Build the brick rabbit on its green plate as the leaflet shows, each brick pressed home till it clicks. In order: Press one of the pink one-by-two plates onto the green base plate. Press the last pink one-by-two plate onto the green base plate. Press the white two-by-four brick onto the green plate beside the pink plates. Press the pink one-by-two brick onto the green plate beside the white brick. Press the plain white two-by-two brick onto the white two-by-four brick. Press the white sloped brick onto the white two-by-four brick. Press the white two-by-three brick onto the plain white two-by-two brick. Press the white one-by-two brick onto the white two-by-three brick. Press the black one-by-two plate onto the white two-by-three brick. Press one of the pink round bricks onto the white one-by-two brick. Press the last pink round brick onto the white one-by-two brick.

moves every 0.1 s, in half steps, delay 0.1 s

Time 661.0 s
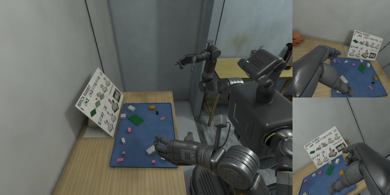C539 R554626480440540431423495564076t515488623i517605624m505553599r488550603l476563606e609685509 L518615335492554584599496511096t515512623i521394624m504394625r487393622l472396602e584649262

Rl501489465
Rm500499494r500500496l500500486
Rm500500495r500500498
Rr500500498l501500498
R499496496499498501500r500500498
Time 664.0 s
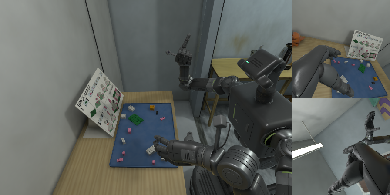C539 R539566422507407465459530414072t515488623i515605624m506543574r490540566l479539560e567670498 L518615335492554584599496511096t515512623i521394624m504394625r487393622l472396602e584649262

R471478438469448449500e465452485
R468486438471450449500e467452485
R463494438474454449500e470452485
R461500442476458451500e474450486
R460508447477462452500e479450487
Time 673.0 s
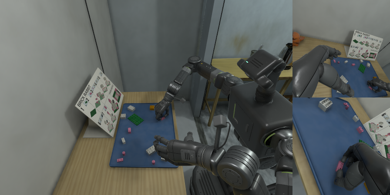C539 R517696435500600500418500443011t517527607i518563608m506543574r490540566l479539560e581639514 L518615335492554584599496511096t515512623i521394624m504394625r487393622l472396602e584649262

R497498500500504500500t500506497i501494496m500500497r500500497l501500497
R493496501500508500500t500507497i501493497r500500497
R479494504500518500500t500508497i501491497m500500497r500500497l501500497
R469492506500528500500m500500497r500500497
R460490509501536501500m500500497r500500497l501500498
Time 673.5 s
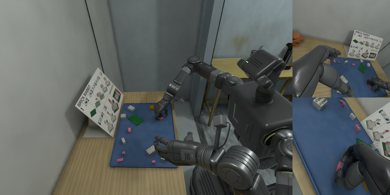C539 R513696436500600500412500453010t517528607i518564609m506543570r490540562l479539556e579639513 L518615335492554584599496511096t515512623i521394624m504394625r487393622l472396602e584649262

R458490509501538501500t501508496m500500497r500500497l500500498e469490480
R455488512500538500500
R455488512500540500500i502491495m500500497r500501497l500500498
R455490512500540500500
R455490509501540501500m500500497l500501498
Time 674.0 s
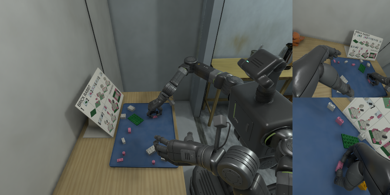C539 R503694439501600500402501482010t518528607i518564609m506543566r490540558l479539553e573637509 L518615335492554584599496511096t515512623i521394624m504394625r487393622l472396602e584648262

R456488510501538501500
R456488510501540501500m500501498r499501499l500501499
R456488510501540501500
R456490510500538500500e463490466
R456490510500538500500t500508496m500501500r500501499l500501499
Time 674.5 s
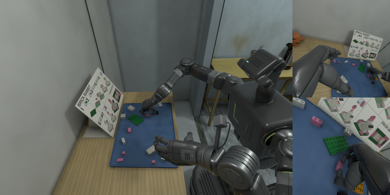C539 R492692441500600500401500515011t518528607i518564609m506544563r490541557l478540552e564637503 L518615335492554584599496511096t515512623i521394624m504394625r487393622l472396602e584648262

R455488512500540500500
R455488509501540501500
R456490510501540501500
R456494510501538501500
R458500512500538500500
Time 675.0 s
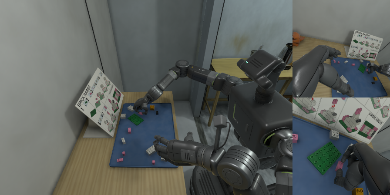C539 R480690444500600500412500547011t518528607i518564609m506545563r490542556l478541551e555635493 L518615335492554584599496511096t515512623i521394624m504394625r487393622l472396602e584649262

R458508512500538500500
R462512510501534501500e471502455
R473510507500524503500
R484504504501514501500
hold
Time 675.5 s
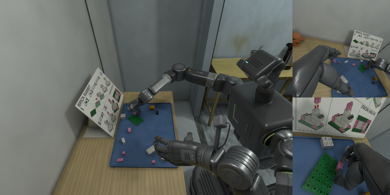C539 R471692446500600500428500570011t518528607i518564609m506545563r490542556l478541551e548636482 L518615335492554584599496511096t515512623i521394624m504394625r487393622l472396602e584649262

hold
hold
R503498503499498504500
R503500503497498506500
R503502503497498506500
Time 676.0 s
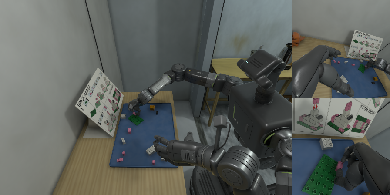C539 R470692446498600500428499570011t518528607i518564609m506545563r490542556l478541551e548636483 L518615335492554584599496511096t515512623i521394624m504394625r487393622l472396602e584649262

R504504501496498504500
R503504503
R501504501499500501500
hold
R503504500
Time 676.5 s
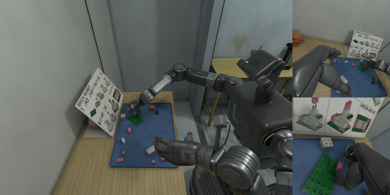C539 R470694446496600498428499569011t518528607i518564609m506545563r490542556l478541551e549637484 L518615335492554584599496511096t515512623i521394624m504394625r487393622l472396602e584649262

R503506500
R503508500
R501510501
R501512501
R504512501
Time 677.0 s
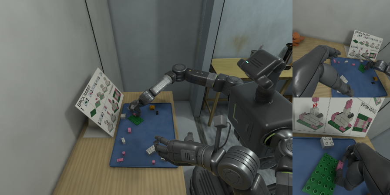C539 R470695446496600498428499569011t518528607i518564608m506545563r490542556l478541551e549638484 L518615335492554584599496511096t515512623i521394624m504394625r487393622l472396602e584649262

R504514501
hold
hold
R501506501
R501500501
R507498501
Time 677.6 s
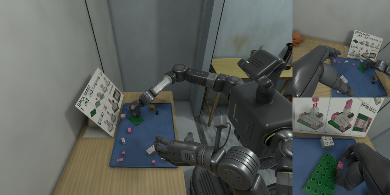C539 R470695446496600498428499569011t518529606i518564608m506545563r490542556l478541551e549638484 L518615335493554584599496511096t515512623i521394624m504394625r487393622l472396602e584649262

R513498501
R518498498
R521498498
R517498500
hold
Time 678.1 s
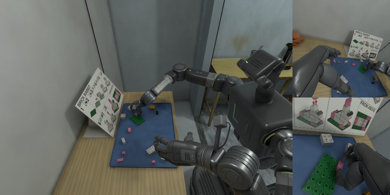C539 R473695446496600498428499569011t518529607i518564608m506545563r490542556l478541551e549638486 L518615335492554584599496511096t515512623i521394624m504394625r487393622l472396602e584649262

hold
R503498500
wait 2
Rt500506497i501493497r500501500
Rt500502499i500497499
Rt500499500i500501500r500499500
Rr500499500
Rt500497500i500502500
Rt500497500i500504500m500500501
Rt499496500i499506500m500499505r500498503l500499503
Ri499504500m500498507r500499506
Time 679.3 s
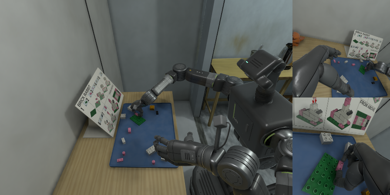C539 R474695446496600498428499569017t517525607i518568608m506545565r490541557l478541551e550638486 L518615335492554584599496511096t515512623i521394624m504394625r487393622l472396602e584649262

Rm500498508r500499505l501498506
Rm500500506l500500504
Rr500500502l500500502
Rr500500502l500500502
Rm500500501r500500502
Rr500500502
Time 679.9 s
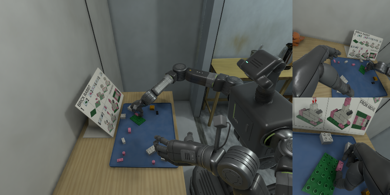C539 R474695446496600498428499569019t517523607i517570608m506544573r490540563l478540557e550638486 L518615335492554584599496511096t515512623i521394624m504394625r487393622l472396602e584649262

R501494499t500499500i500501500r500500502l501500501
R500490494500498500500r500500502l501500501
R497484483500494500500
R491476458497486500500l500500501e490486482
R487470431496476501500e483484469
R482476410494470503500e478490459
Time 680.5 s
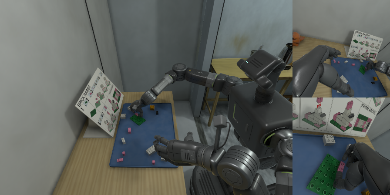C539 R473692440497600497424500564020t517522607i517571608m506544574r490540566l479539559e548636483 L518615335492554584599496511096t515512623i521394624m504394625r487393622l472396602e584648262

R481488400493466501500e474500452
R479496395493466501500e473506445
R478496397492466503500e476508448
R479496395492466503500e477508444
R479498395492464503500e477510441
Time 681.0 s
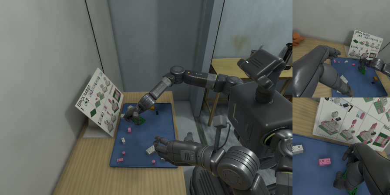C539 R467689415497599490409501541020t517522607i517571608m506544574r490540566l479539560e542637470 L518615335492554584599496511096t515512623i521394624m504394625r487393622l472396602e584649262

R479498395493464501500e481510436
R478498397492466503500e481512434
R479500398492466503500e484514431
R478502400492466503500e487518428
R478500397492466503500e490516417
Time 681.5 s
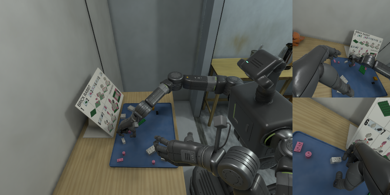C539 R462690389500599484401502511020t517522607i517571608m506544574r490540566l479539560e537639454 L518615335492554584599496511096t515512623i521394624m504394625r487393622l472396602e584648262

R479498398492466503500
R481500403494468503500
R481500414494470503500
R487500436494478503500
R493498465496488501500
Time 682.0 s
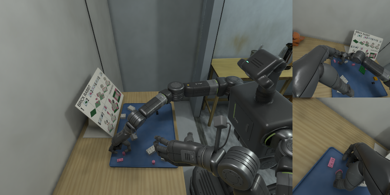C539 R457690367504598479401501486020t517522607i517571608m506544574r490540566l479539560e537642435 L518615335492554584599496511096t515512623i521394624m504394625r487393622l472396602e584648262

R498496487
R501496499499498501500
hold
hold
hold
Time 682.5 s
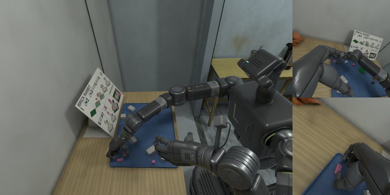C539 R455690362504597478402500480020t517522607i517571608m506544574r490540566l479539560e538643430 L518615335492554584599496511096t515512623i521394624m504394625r487393622l472396602e584648262

hold
hold
R504496504
hold
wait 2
R500506503
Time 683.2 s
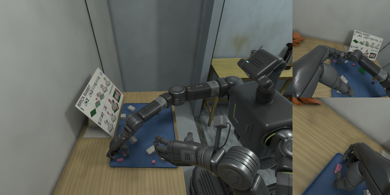C539 R455690362504597478402499480020t517522607i517571608m506544574r490540566l479539560e537643430 L518615335492554584599496511096t515512623i521394624m504394625r487393622l472396602e584648262

R499516504501502499500
R500524503
R501522501
R503516503
R503510503t500503500i500497500
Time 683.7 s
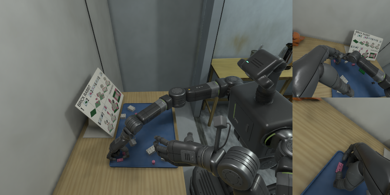C539 R455695362505597478402500481020t517522607i517571608m506544574r490540566l479539560e538645428 L518615335492554584599496511096t515512623i521394624m504394625r487393622l472396602e584648262

R503506503t501505500i501495500
R503504503i501495500
Ri500495500
Rt500502500i500495500
Ri501495500
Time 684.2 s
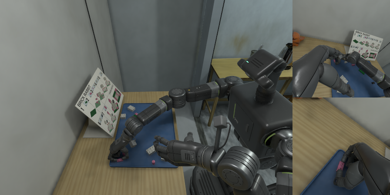C539 R455697362505597478402500481012t518527607i517565608m506544574r490540566l479539560e538647428 L518615335492554584599496511096t515512623i521394624m504394625r487393622l472396602e584648262

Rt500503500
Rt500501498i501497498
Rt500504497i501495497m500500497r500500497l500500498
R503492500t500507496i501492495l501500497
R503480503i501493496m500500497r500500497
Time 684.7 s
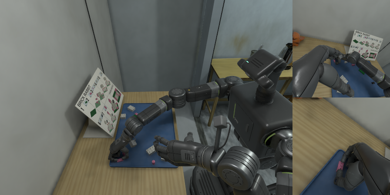C539 R455696362505597478402500481011t518528607i518564608m506544572r490540564l479539558e538647428 L518615335492554584599496511096t515512623i521394624m504394625r487393622l472396602e584648262

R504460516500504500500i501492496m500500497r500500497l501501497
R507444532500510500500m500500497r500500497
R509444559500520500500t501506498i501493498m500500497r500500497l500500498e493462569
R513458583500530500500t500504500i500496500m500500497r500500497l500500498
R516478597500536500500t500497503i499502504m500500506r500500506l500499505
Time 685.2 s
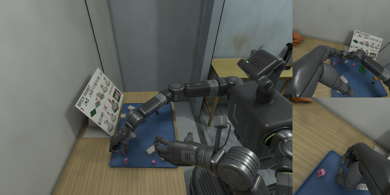C539 R456687369502598478401500490000t518535604i519555605m506544568r490540560l479540555e537642436 L518615335492554584599496511096t515512623i521394624m504394625r487393622l472396602e584648262

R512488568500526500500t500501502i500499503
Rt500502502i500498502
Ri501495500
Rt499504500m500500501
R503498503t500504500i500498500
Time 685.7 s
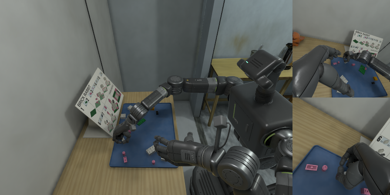C539 R457685380499598478400500505000t518537606i519552608m506543574r490540566l479539560e537638449 L518615335492554584599496511096t515512623i521394624m504394625r487393622l472396602e584649262

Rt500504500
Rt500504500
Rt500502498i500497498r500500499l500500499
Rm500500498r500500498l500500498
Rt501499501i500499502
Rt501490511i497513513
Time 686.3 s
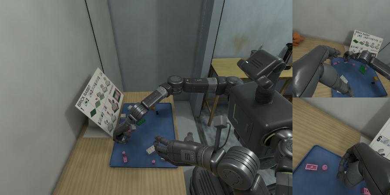C539 R457685380499598478400500504000t517540606i519552608m506543573r490540565l479539558e537638449 L518615335492554584599496511096t515512623i521394624m504394625r487393622l472396602e584648262

Rt500471518i495536518m500500501
Rt497458515i495545512r500500501l500500501
Rt498463507i499538502m500500502r500500502
Rt499477500l500500502
Rt499489498i501509498
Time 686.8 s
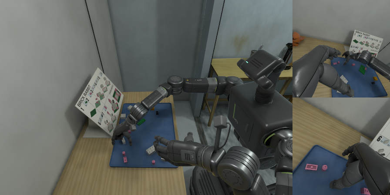C539 R457685380499598478400500504061t516496625i514601625m506543574r490540566l479539559e537638449 L518615335492554584599496511096t515512623i521394624m504394625r487393622l472396602e584648262

Rt499494498i501503499
hold
Rt500504501i500492502
Rt500510501i500487502
R504498499497498500500t500516501i500483501
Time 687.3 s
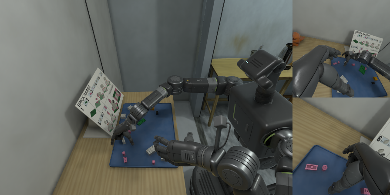C539 R457685380499598478400500504063t515493624i515598625m506543574r490540566l478539560e537638449 L518615335492554584599496511096t515512623i521394624m504394625r487393622l472396602e584648262

R504498493494496500500t500513500i500488500
R504498490492494500500t500511500i500489500
R504496487492492500500t500512500i500488500
R507498487490490499500t500514500i500488500
R507498484490490499500t500511500i500488500
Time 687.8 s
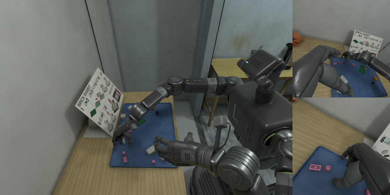C539 R458685377501596472400501499032t515514624i515577625m506543574r490540566l478539560e537640450 L518615335492554584599496511096t515512623i521394624m504394625r487393622l472396602e584648262

R508500486490492499500t500509500i500493500
R507498484490492499500t500508500i500495500
R506498486490492499500t500499500
R506498486490492499500t500504499i500491499m500500498r500500498l500500499
R506500486489492500500t500503500i500498500m500501500r499500500
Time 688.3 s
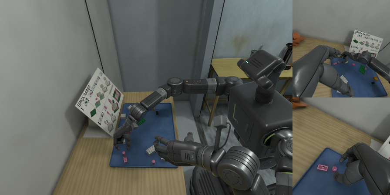C539 R459685373504594466400502492019t515522624i515569625m506543574r490540566l478539560e537642450 L518615335492554584599496511096t515512623i521394624m504394625r487393622l472396602e584648262

R506500486489490500500t500505499i500497499
R507500487490492499500t501510498i501493498m500500498r500501498l501500498
R507500484490492499500t499500500i500499500m500500501r501500500l501500500
R507502484492492500500t500503500i500497500m500500499r500500499
R507502484490490501500t499496501i499506501m500500502r500500502
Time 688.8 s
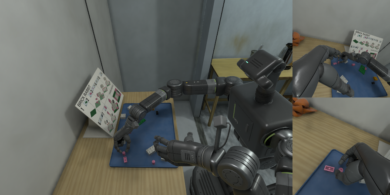C539 R460686369508590458401502485009t515529623i516563624m507544573r490540565l479539558e537645450 L518615335492554584599496511096t515512623i521394624m504394625r487393622l472396602e584648262

R506500486489490500500t500498501l500500501
R507500487490492499500r500500501
R506500486490492499500
R506498486490492499500
R506500489492492500500
